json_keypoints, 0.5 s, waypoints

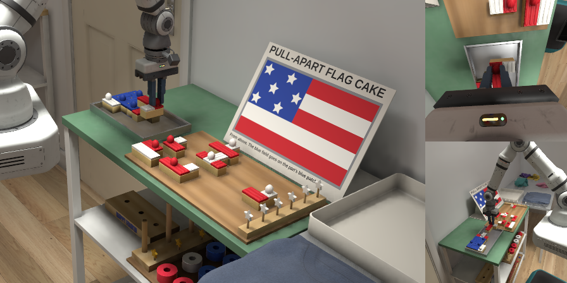R 500 166 104, 0 0 -100, -97 -22 0, 17. Base. Camera -118 -1354 803, 42 79 -45, 89 -44 5
{"arm": {"points": [500.5, 166.4, 224.0, 517.8, 170.3, 103.9, 482.2, 162.1, 104.1]}, "base": [0.0, 0.0, 0.000]}

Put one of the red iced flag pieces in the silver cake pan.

{"arm": {"points": [501.8, 168.0, 191.4, 511.0, 169.9, 71.4, 491.5, 165.4, 71.5]}, "base": [0.1, 0.0, 0.000]}
